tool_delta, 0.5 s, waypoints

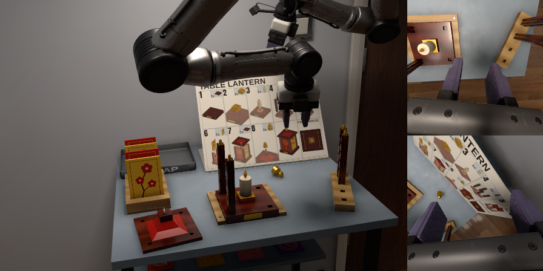R 213 224 1298, -24 94 24, 35 -14 92, 94. L 214 350 974, 1 95 31, 100 0 -4, 36. Base. Camera 593, -2 36 93, 100 6 0

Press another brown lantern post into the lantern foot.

R500500500500500500500 L551646551493500520500 B500500500
